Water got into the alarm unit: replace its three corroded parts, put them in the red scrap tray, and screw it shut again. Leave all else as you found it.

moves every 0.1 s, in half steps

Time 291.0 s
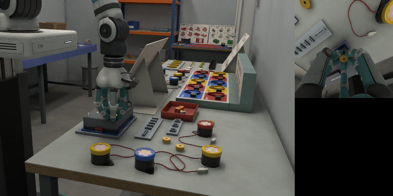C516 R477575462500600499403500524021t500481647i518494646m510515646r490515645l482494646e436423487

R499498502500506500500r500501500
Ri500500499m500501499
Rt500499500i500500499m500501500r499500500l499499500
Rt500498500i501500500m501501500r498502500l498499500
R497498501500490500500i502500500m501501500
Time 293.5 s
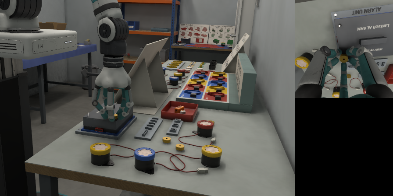C516 R477575462500600500594500535031t500477647i522493647m513519647r486519646l478493646e436423487

R499498502500390500500
R497498501500392500500
R498498499500392500500
R498498499500390500500
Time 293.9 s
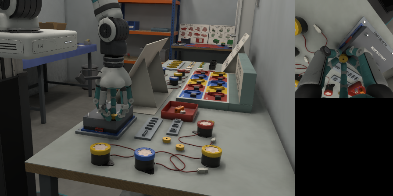C516 R477575462500600500540500592031t500477647i522493647m513519647r486519646l478493646e436423487

R498498499500390500500t500501500i498501500m499499500r501500500l501500500
R497498501500390500500t500505500i495502500m497496500r503497500l504501500
R497498501500394500500i494502500
R497500501500430500500t500505500m497496500r502496500l504501500
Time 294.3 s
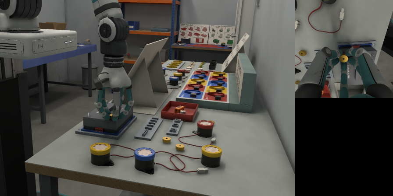C516 R477575462500600500462500593025t500480647i519494647m511516647r488517646l480493646e436423487

R497500501500478500500t500502499i497501499m499498499r500499500l501500500
R499500502500534500500t500505497i492502496m496494496r503495497l506502497
R499500502498580499500t500509494i487503492m493490492r507491493l511504493
R499498502498604499500t500511494i485505491m491489492r508489492l514505492
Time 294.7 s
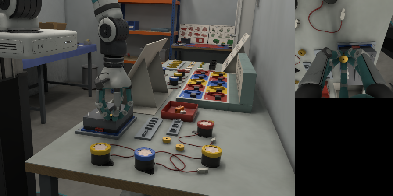C516 R477575462500600500478500597020t500481646i516494646m511514646r489515645l482495646e436423487

R500498500501608498500i486505492r507490494l513503493
R500498500501608498500i487505492
R498498499500608500500
R497496501500608500500m491491493
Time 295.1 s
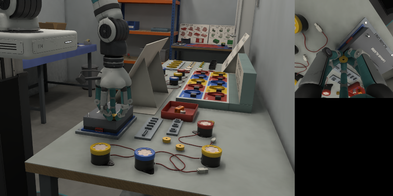C516 R477576462500600499554500584019t500482646i516495646m510513645r489515645l482495645e436423487

R497496501501608498500
R498498499501610498500l514502493
R498498499500610500500
R500498500500608500500
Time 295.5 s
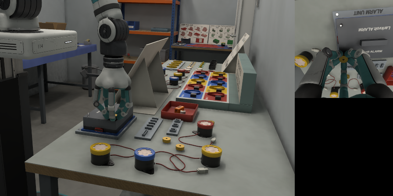C516 R477576462500600500598500520020t500482646i516495646m510514645r489515645l482495646e436423487

R499498502500608500500
R497498501501608498500
R497498501501608498500
R497496501500608500500
